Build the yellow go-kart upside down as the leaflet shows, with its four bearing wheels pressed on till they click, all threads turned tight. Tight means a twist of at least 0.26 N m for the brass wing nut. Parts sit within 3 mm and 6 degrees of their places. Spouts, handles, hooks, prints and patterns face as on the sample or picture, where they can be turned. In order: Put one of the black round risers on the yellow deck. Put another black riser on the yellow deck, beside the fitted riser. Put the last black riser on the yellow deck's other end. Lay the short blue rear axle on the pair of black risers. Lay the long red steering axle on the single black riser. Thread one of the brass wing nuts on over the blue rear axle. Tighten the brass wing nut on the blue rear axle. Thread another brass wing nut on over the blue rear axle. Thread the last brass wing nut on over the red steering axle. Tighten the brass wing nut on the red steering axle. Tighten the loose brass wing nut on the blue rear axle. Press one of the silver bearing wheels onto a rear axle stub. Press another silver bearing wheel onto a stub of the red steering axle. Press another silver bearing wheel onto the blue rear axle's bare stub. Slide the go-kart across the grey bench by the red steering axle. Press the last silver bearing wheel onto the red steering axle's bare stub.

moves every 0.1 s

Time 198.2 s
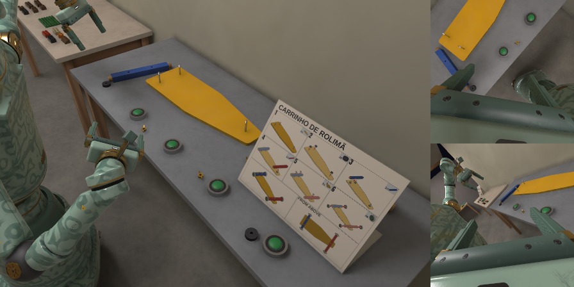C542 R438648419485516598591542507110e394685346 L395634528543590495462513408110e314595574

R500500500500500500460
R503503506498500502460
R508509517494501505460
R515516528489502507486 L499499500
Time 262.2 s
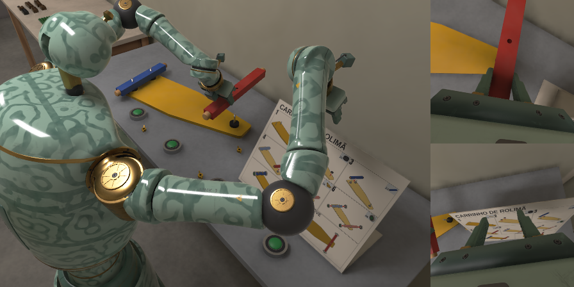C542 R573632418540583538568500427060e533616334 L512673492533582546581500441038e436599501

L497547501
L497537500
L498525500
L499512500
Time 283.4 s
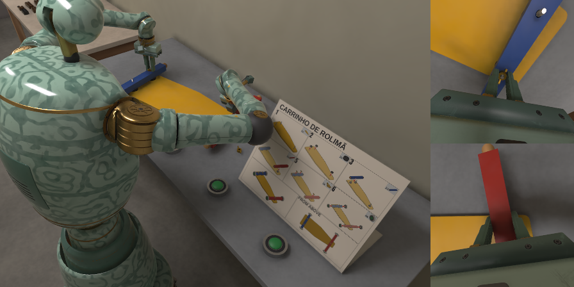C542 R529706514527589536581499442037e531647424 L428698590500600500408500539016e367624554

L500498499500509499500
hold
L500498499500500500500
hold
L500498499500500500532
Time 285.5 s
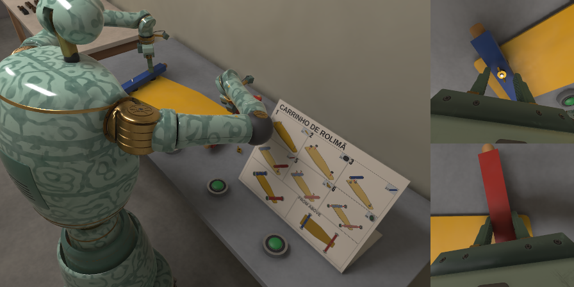C542 R529706514527589536581499442037e531647424 L428697590500600500531500405048e367626554

L499499499501445500500
L499499499500445500500
L499499500500445500500
L499500500500445500500
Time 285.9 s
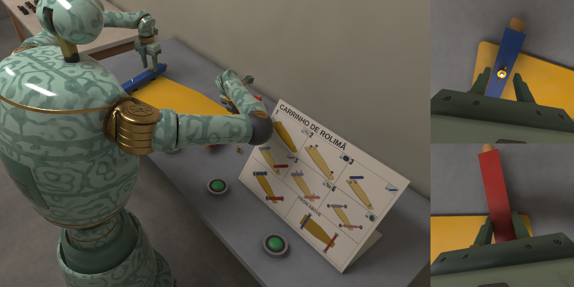C542 R529706514527589536581499442037e531647424 L428697590500600500591500458048e366627554

L500500499500446500500
L500500499500446501500
L500499500500445500500
L500499500500445500500
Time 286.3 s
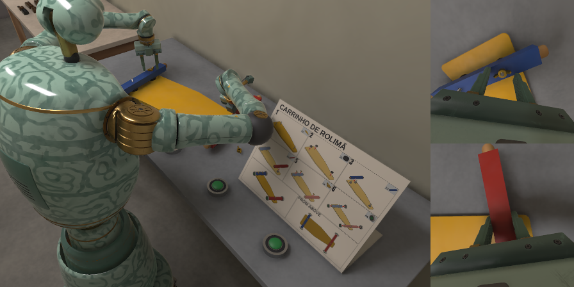C542 R529706514527589536581499442037e531647424 L428697590500600500593500537048e365629554

L499499499500445500500e499500500
L499499499500445500500
L500499500500445500500
L500500500500445501500
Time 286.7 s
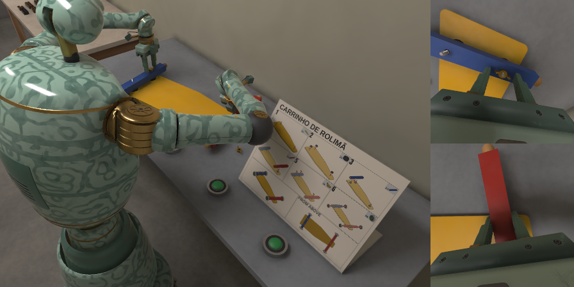C542 R529706514527589536581499442037e531647424 L428697590501600500536500593048e365630554

L500500500500445501500
L499501499500445500500
L499502499500445500500
L500502500500449500500
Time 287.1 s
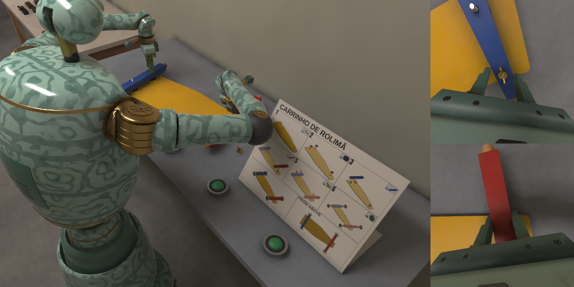C542 R529706514527589536581499442037e531647424 L428697590500600500456500590048e365633554

L500501499500468500500
hold
hold
hold
hold
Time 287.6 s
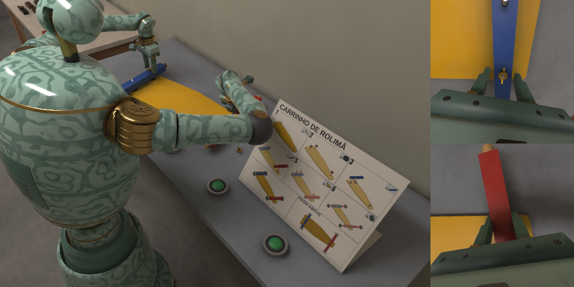C542 R529706514527589536581499442037e531647424 L428698590500600500433500574048e365634554

hold
L499500500
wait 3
L499499500500500500460
L499499500500499500460
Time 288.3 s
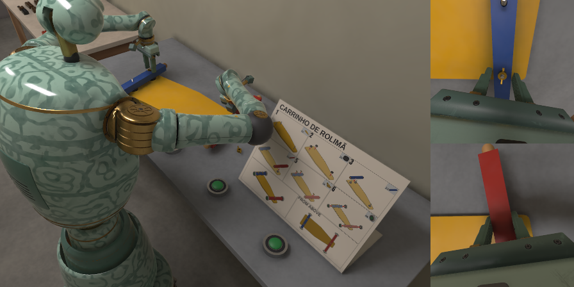C542 R529706514527589536581499442037e531647424 L427698590500600500432500574027e365634554

L499500500500499500460
L500500500500504500483
L500500500500523500500
L500500500500544499500
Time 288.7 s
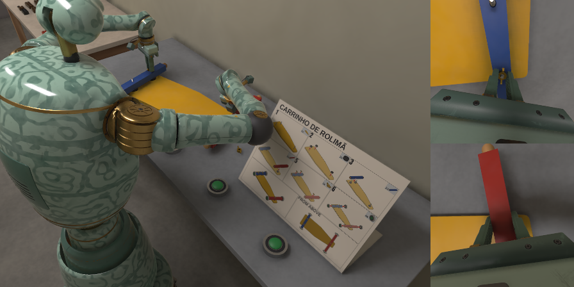C542 R529706514527589536581499442037e531647425 L427698590500600500451500587017e365634554

L500500499500554499500
L500500499500555500500
L500500499500556500500
L500500499500556499500
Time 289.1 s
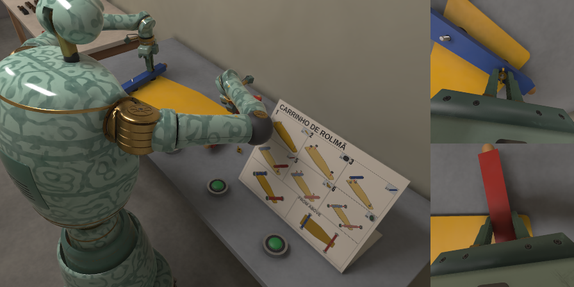C542 R529706514527589536581499442037e531647424 L427698590500600500531500595017e365632554

L500500499500556499500
L500500499500555500500
L500500499500555500500
L500500499500556500500
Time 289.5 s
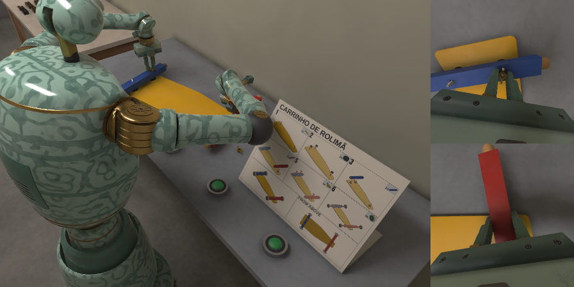C542 R529706514527589536581499442037e531647424 L427698590500600500591500542017e366630554

L499500499500556500500
L499500498500555500500
L499500499500556500500
L500500499500556500500
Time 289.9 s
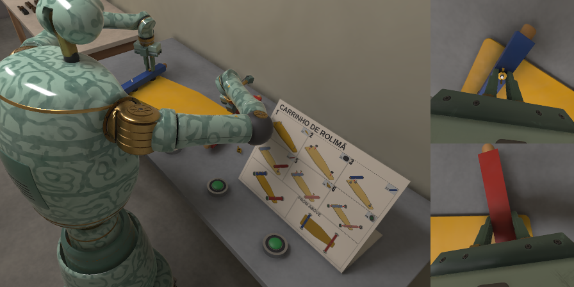C542 R529706514527589536581499442037e531647424 L427698590500600500592500461017e366628554

L500500500500555500500
L500500500500555500500
L499500500500556500500
L499500500499556500500
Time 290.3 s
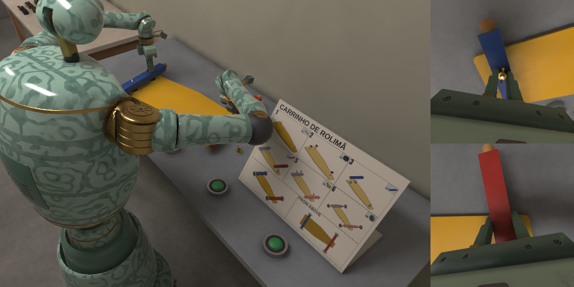C542 R529706514527589536581499442037e531647424 L427698590500600501543501409017e366627554

L499500500499555500500
L499500500500555500500
L499500500500556499500
L499500500500556500500
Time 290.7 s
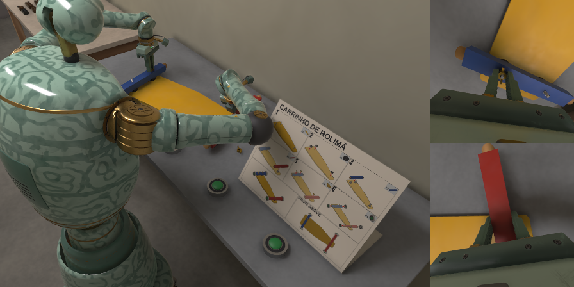C542 R529706514527589536581499442037e531647425 L427698590500600501453501412017e367626554

L499500500500556500500
L500500500500555500500
L500500501500555500500
L500500501500556500500
